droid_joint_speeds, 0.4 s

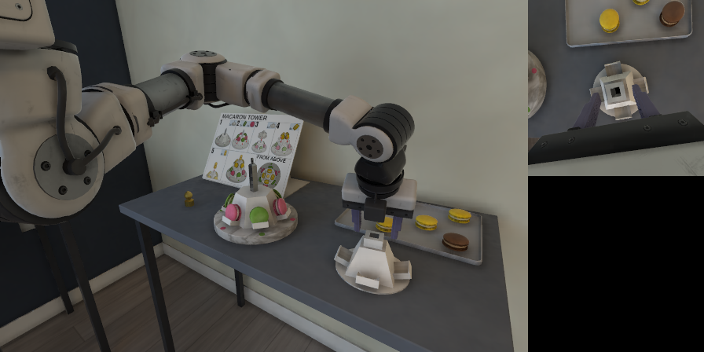R joints -10 104 100 121 107 82 -110, 604 -323 952, 43 -3 -90, -8 -100 -1, 56. Torso joints 682. Base. Camera 104 -311 1225, 87 38 -32, 39 -92 -5

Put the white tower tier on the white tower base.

[0.02, -0.07, 0.10, -0.02, 0.10, -0.04, -0.03, 0.49, 0.000, 0.000, 0.000, 0.000]
